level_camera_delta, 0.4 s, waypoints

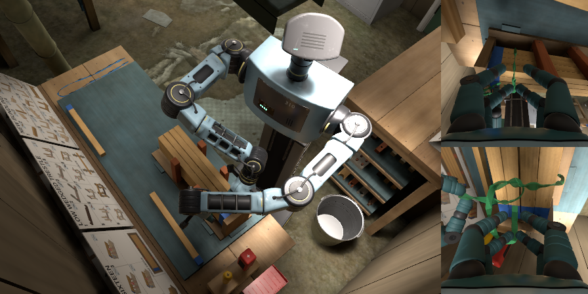R 113 1204 453, -22 91 -34, 77 38 52, 19, tips 18 -18 131, 19 17 131, -19 9 128, -19 -8 127. L 17 1193 441, 24 93 28, -75 0 66, 26, tips 19 21 131, 19 -21 131, -19 -8 128, -19 9 128. Base. Camera 1414, 4 87 50, 100 -5 0

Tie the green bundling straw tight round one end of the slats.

R492502510507499504501t500500500i500500500m500487493r500513493 L504501495500500500499t500500500i500500500m500512494r500488494 B500500500
